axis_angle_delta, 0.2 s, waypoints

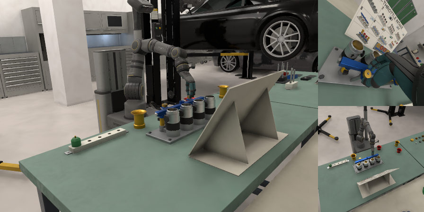R 451 32 130, 0 1 -100, 88 -47 0, 31, tips 13 18 104, 18 61 105, 3 62 106. Base. Camera 1188 -921 419, -68 68 -28, 71 70 -4

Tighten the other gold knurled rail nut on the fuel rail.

position: -0.1 -0.1 -0.5; rotation: -0.01 0.00 1.00 37.5; gripper: 3.1; thumb: 0.0 0.1 0.0; index: 0.0 0.0 0.0; middle: 0.0 0.0 0.0
base: 0.0 0.0 0.0
